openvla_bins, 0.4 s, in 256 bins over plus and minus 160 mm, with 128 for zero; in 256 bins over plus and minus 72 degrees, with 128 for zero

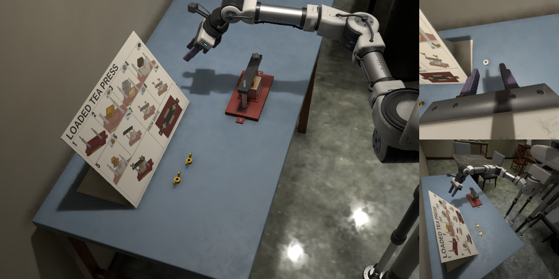R -65 -281 1497, -58 43 69, 18 -77 62, 46. Base. Camera 1127, -6 -62 -78

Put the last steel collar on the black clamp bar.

97 160 160 127 119 117 106 128 128 128
